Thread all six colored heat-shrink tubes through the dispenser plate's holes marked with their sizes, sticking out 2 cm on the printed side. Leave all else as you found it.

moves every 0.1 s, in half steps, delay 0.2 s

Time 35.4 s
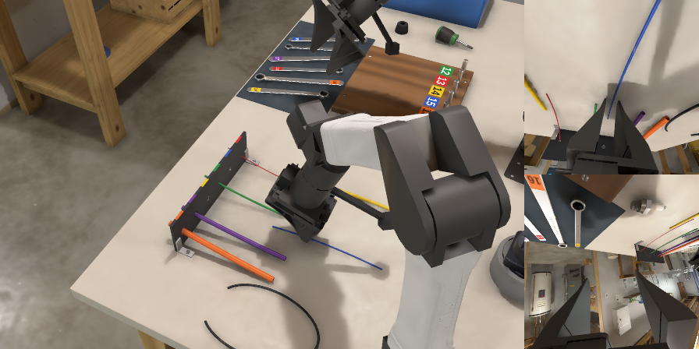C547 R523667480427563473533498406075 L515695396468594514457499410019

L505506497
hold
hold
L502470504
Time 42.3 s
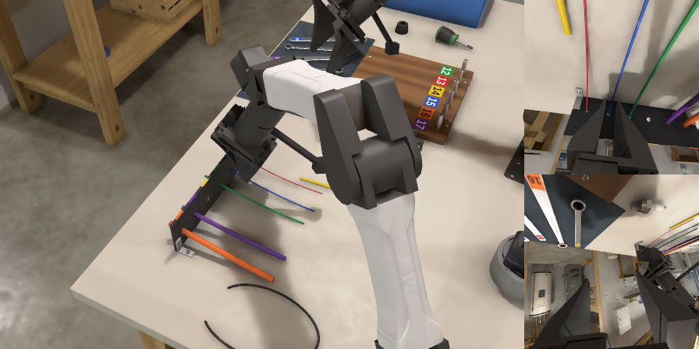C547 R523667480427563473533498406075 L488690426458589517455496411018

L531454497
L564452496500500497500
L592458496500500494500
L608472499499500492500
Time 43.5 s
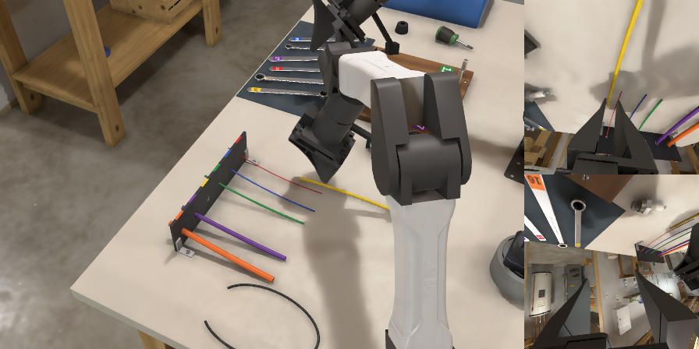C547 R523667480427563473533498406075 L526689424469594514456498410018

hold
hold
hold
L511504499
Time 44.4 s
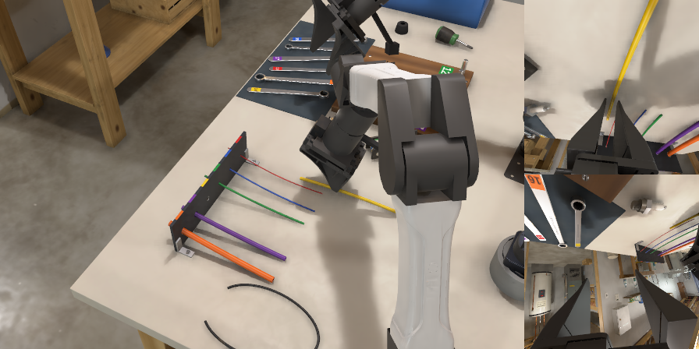C547 R523667480427563473533498406075 L531694423469594515456499410018

L510504498
hold
hold
L508502499501500498488
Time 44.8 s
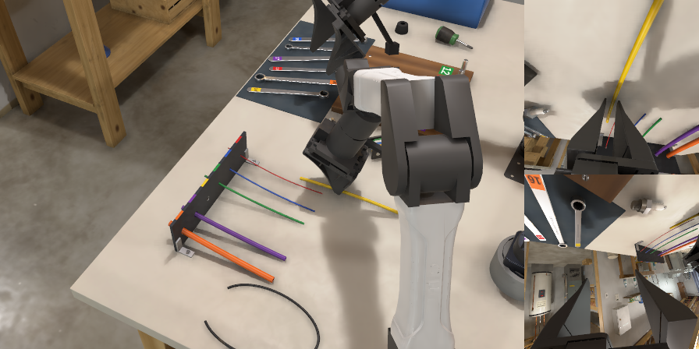C547 R523667480427563473533498406075 L531695423468593516456500410018

hold
hold
hold
hold
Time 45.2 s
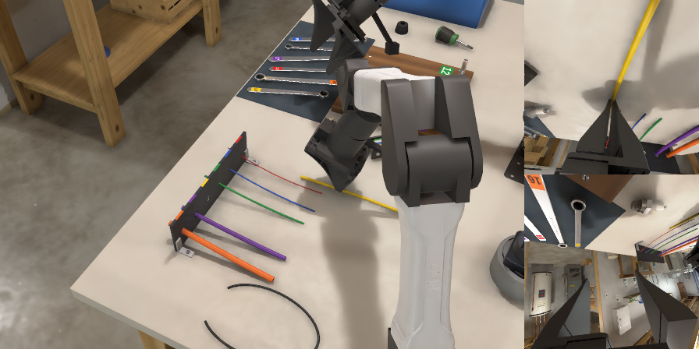C547 R523667480427563473533498406075 L531695423468593516456500410005

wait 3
L500472500
L488446495
L471434473501502498500
L452438452504502501500
L435452440507500504500
L428472437506500505500
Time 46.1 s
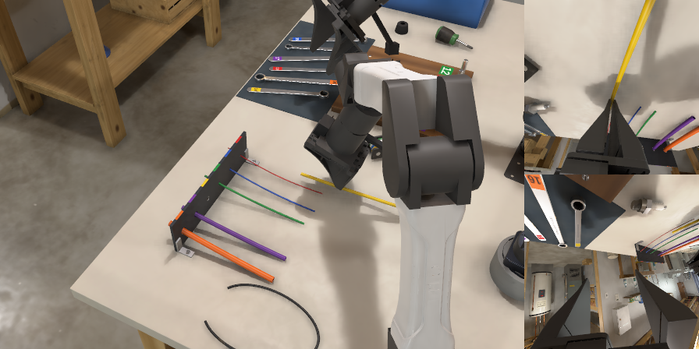C547 R523667480427563473533498406075 L528688419469594514455499411005

L421492436505502504500
L416504435503504503500
L413514439502502504500
L412518452502502504500
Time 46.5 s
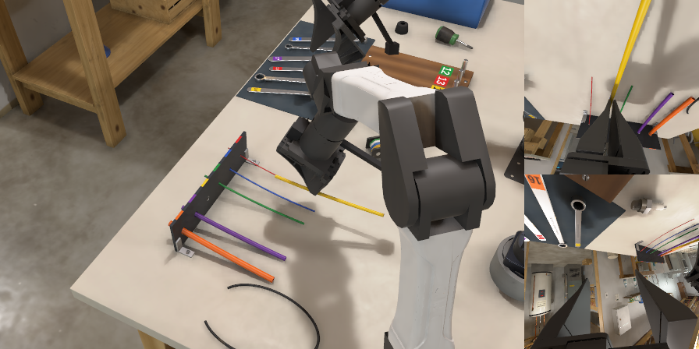C547 R523667480427563473533498406075 L514684408465592517455500411005

L420520477
L428518499
L447520510
L464516512
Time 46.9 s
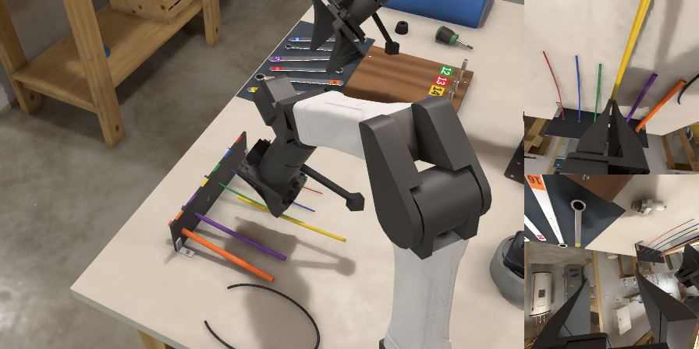C547 R523667480427563473533498406075 L498687401463591518455499411005

L478508510
hold
L491500508
hold
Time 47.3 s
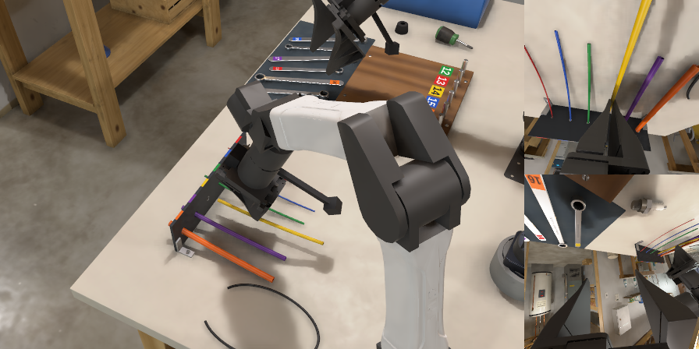C547 R523667480427563473533498406075 L492690402464592517455499411005

hold
hold
L489506507497500503500
L484508507495498503500
L482508506493498505500
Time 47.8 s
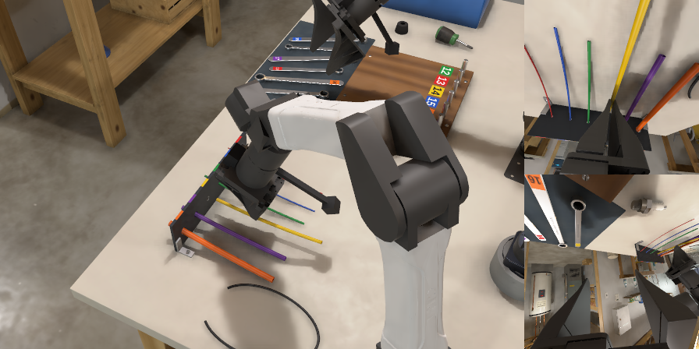C547 R523667480427563473533498406075 L492690402464592517455498411005

L485506506496498505500
hold
hold
L495502503499500502500
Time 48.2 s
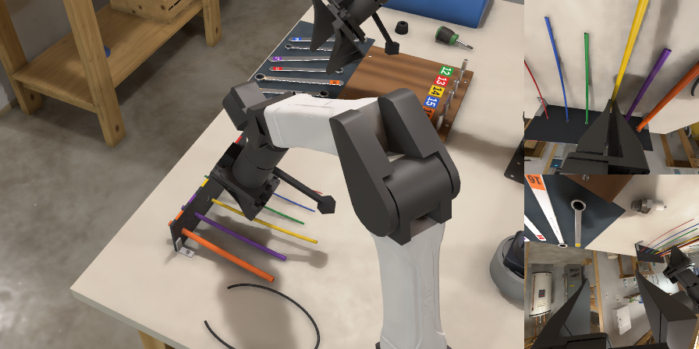C547 R523667480427563473533498406075 L490691402461591514456495410005

hold
L492502504
L486498507499498504500
L481496510496498507500
L471498512496498505500
L464502514497500500500
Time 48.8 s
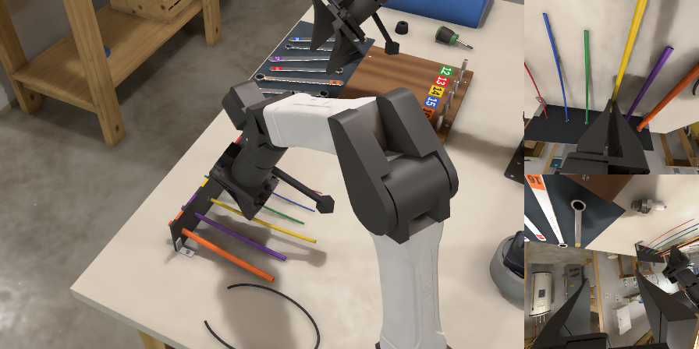C547 R523667480427563473533498406075 L489691403460591514456494410005

L466502516
L468500513
L479500506500500497500
L487504502
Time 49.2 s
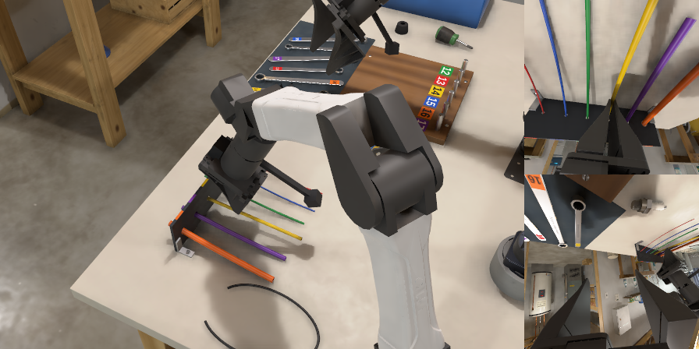C547 R523667480427563473533498406075 L483690406459590513456493410005

hold
hold
hold
hold
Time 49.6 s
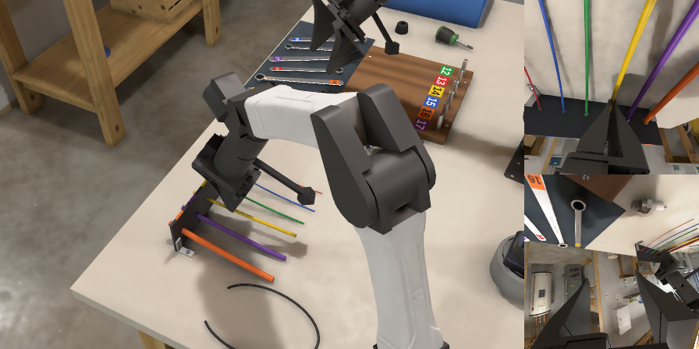C547 R523667480427563473533498406075 L482690406460590513457494410005

L500504500498502499513
hold
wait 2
L503500500
L516480500501500498500
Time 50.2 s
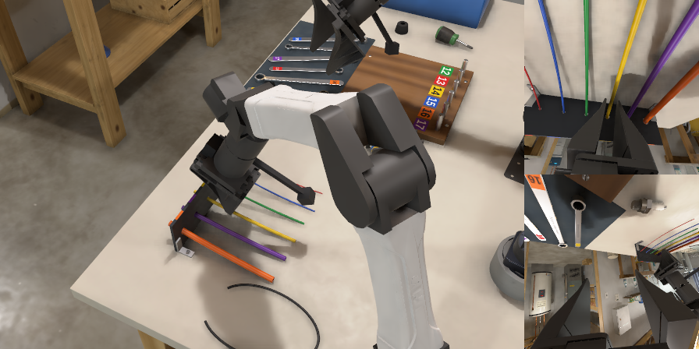C547 R523667480427563473533498406075 L482690407459590513456494410018

L531462500504500498500
L553448505506500500500
L565448513507500501500
L563468522509500502500
L546494523509498502500
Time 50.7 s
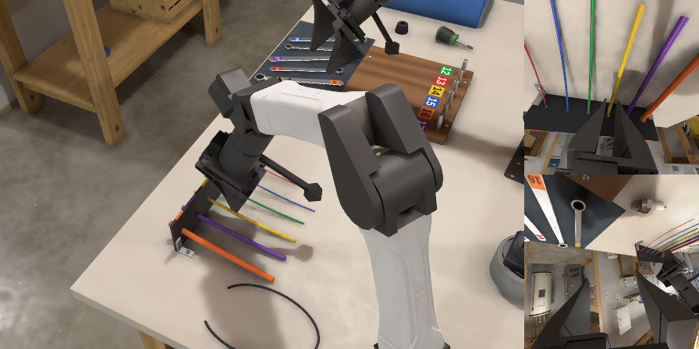C547 R523667480427563473533498406075 L488685407461591514456495410018

L530518515503498500500
L516526506
L506522502
L502518501497500500500
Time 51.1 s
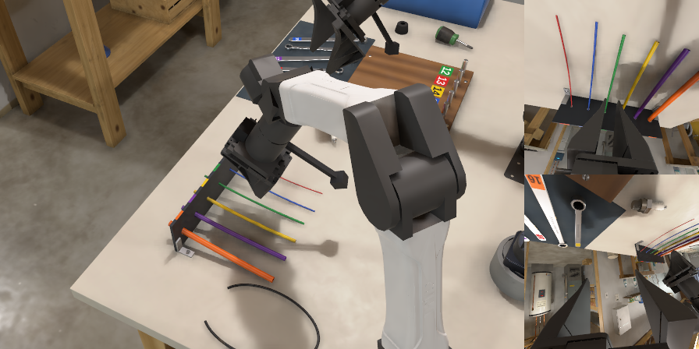C547 R523667480427563473533498406075 L496684411461590518457499410018

hold
hold
L502510501
hold
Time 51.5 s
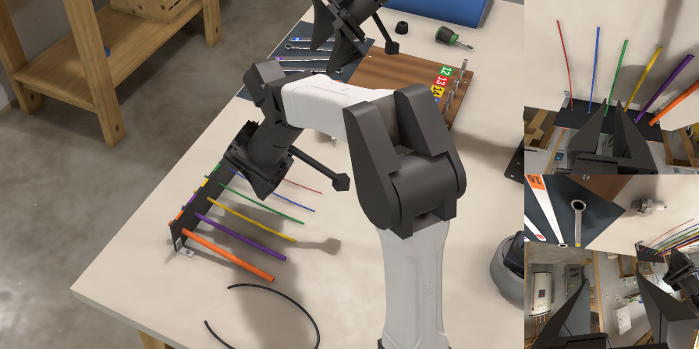C547 R523667480427563473533498406075 L496686411461590518457499410018

L499514502
L489528501
L479544503497500503500
L479548503
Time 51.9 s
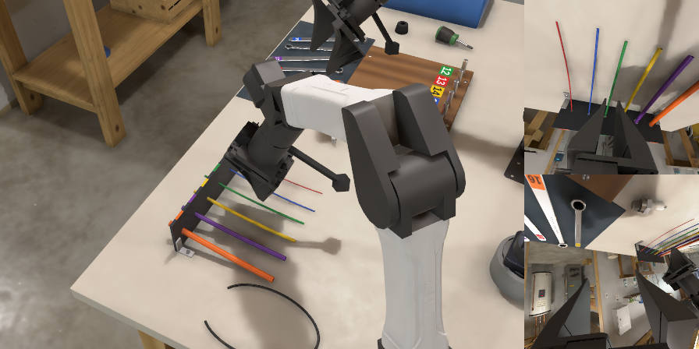C547 R523667480427563473533498406075 L496686411461590518457499410018

L483542499
L488528495
hold
hold
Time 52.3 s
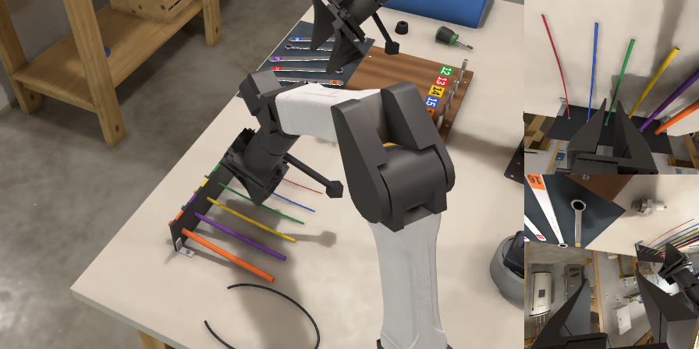C547 R523667480427563473533498406075 L493692413460590518456499410018

L495514493494500500488
hold
hold
hold
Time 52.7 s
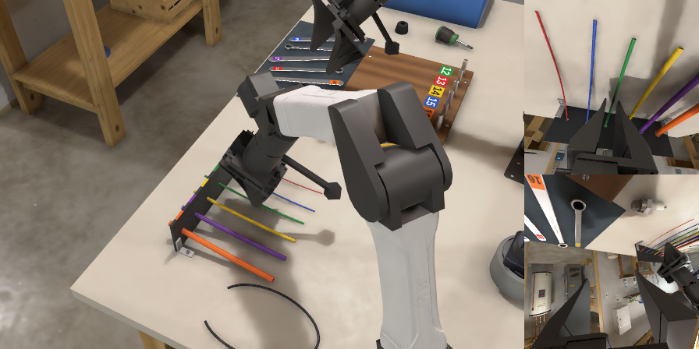C547 R523667480427563473533498406075 L493693413460590518456498410004

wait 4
L502498501502500501500
L506490505503500503500
L505488504503500503500
L504490501
L504490498
hold
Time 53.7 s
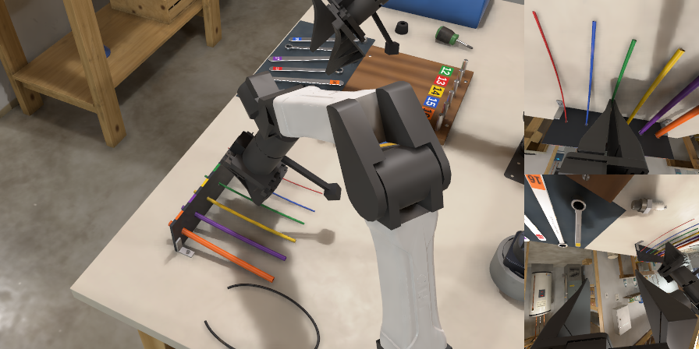C547 R523667480427563473533498406075 L494693413460590518456499410003

hold
hold
L500490503503500503515
hold
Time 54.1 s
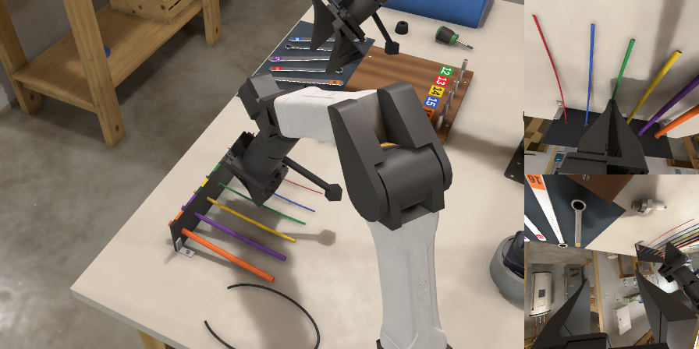C547 R523667480427563473533498406075 L494693413460590518456499410003

hold
hold
L503484503
L513462506
L526442509502502501500
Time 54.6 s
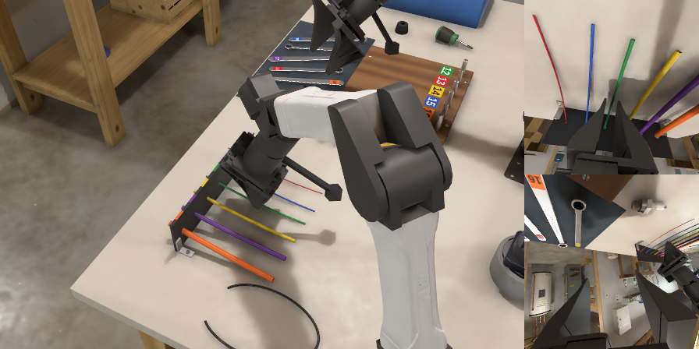C547 R523667480427563473533498406075 L494693413460590518456499410018

L537444524499504502500
L539460541499502502500
L522482548503502503500
L505504541503500503500
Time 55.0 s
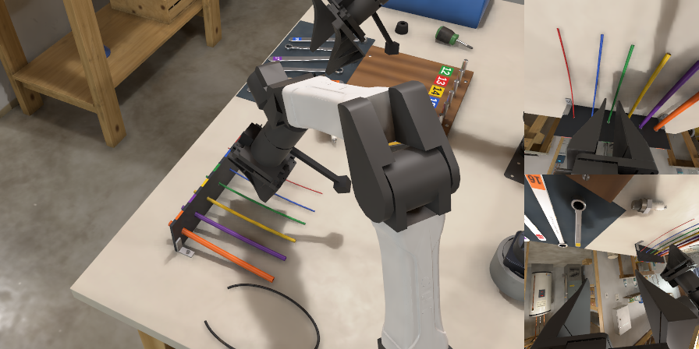C547 R523667480427563473533498406075 L499686415461590518454498411018

L496518523500500503500
hold
L496508507
hold
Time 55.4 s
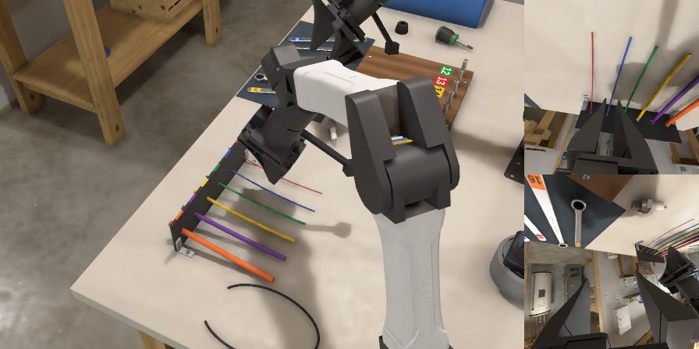C547 R523667480427563473533498406075 L501686420460590520454499411018

hold
L490528505498500499500
L483550504497500497500
L483556504
L486546498497500497500
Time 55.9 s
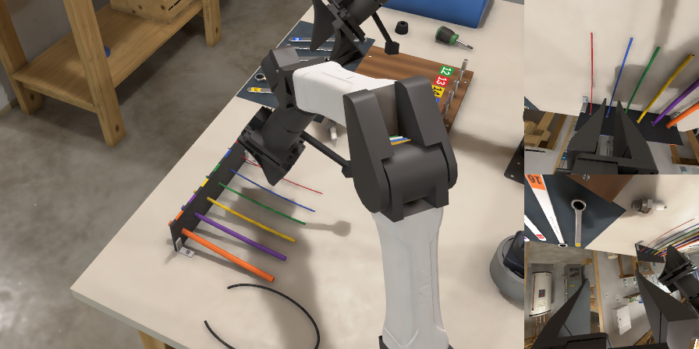C547 R523667480427563473533498406075 L500688421460590519454499411018

L491532495
hold
hold
L500516494
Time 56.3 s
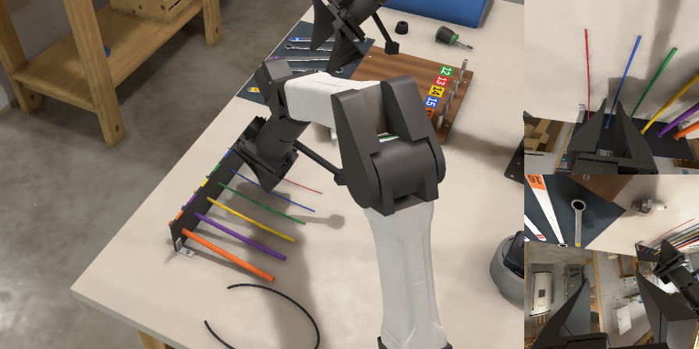C547 R523667480427563473533498406075 L498693422460590519454499411018

L500516494497502497491
hold
hold
hold
hold
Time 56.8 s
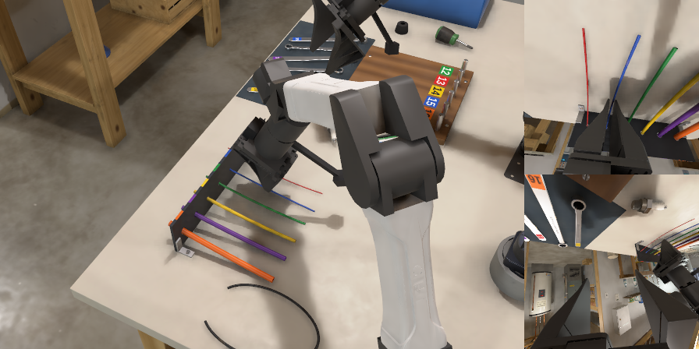C547 R523667480427563473533498406075 L498693422461590519454499411008

hold
hold
hold
L501516496497500497497
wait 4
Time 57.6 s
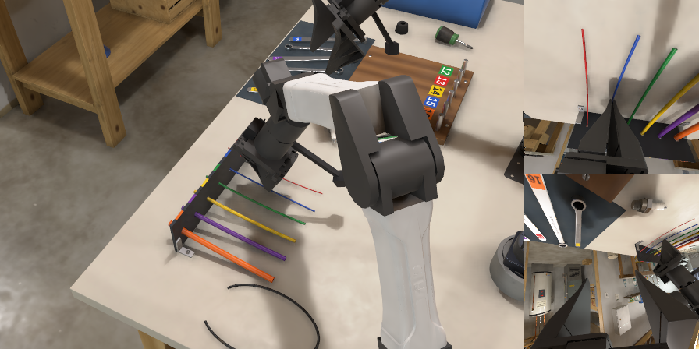C547 R523667480427563473533498406075 L498694422461590519454499411002

hold
L497510497
L496506499
L496504502
L498502506498502499500
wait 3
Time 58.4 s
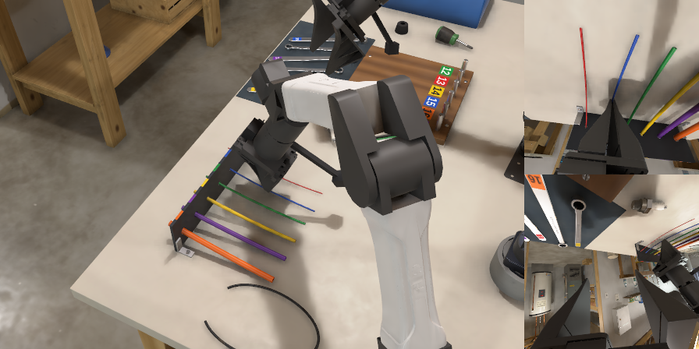C547 R523667480427563473533498406075 L497694422461590518454498411002

L498500506503500500500
L497496510503500503500
L498496512
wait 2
L498498506502500501516
L498498506
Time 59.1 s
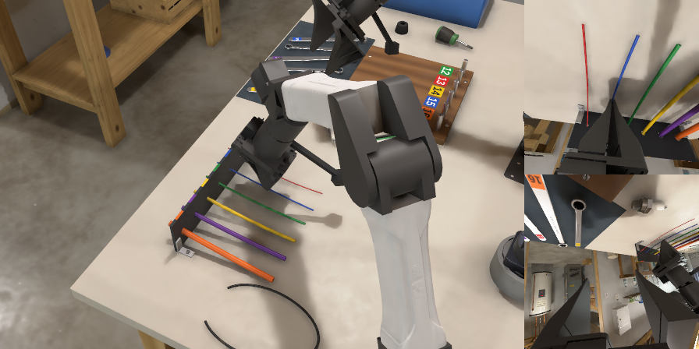C547 R523667480427563473533498406075 L497693422460590519454498411002

hold
L498498506
L505486504
L516462500
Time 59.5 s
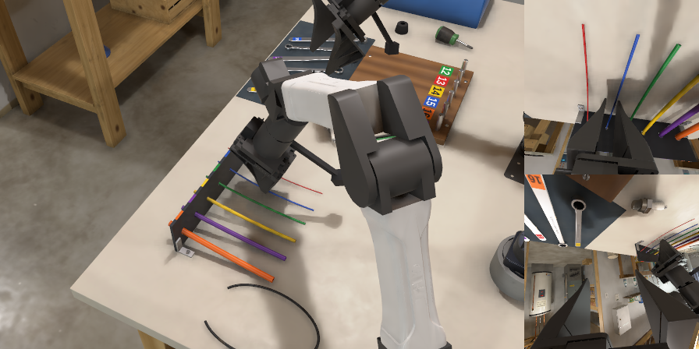C547 R523667480427563473533498406075 L497693422460590519454498411018

L530442489
L544430479502500501500
L553426474
L557430467
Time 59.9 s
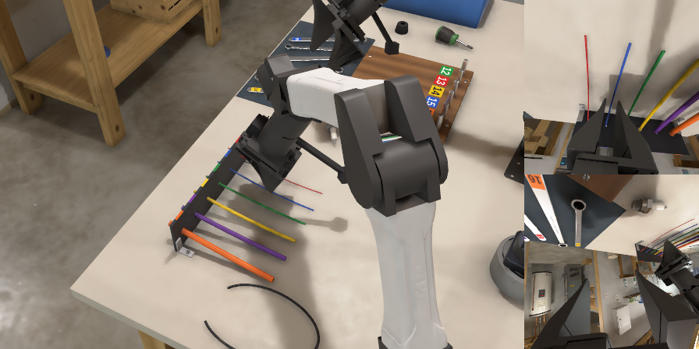C547 R523667480427563473533498406075 L502688420461590518453498412018

L555444463499498502500
L548460465
L534478472
L518488481
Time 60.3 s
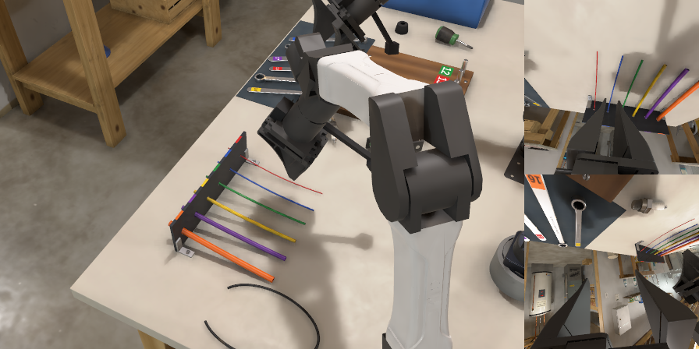C547 R523667480427563473533498406075 L512677415461590519453498412018

hold
hold
hold
hold
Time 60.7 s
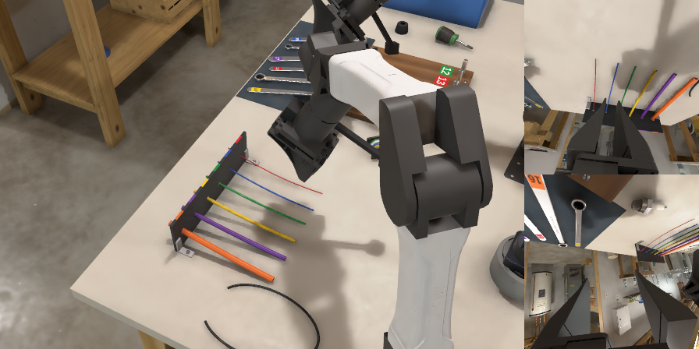C547 R523667480427563473533498406075 L514676414461590518453498412018

hold
hold
hold
hold
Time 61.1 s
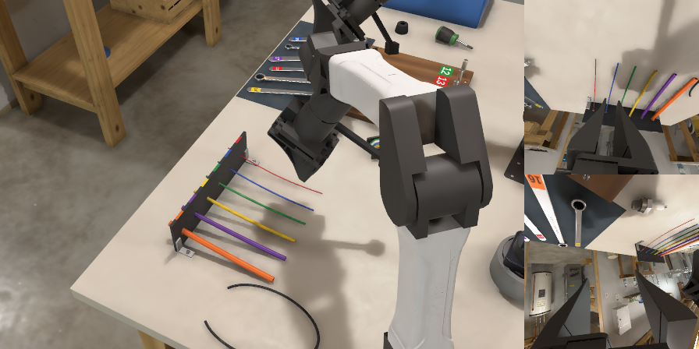C547 R523667480427563473533498406075 L514676414461590518453498412018

hold
hold
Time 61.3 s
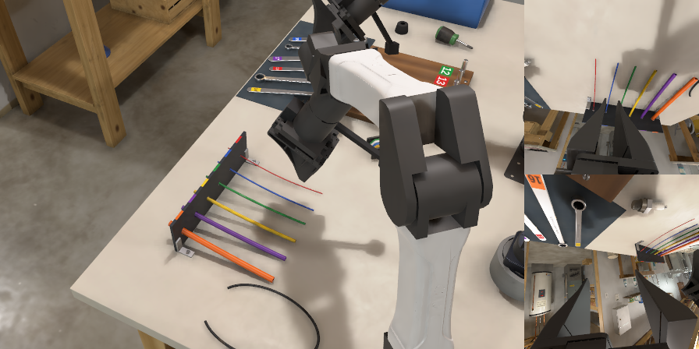C547 R523667480427563473533498406075 L514676414461590518453498412018

hold
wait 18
L502492494
done
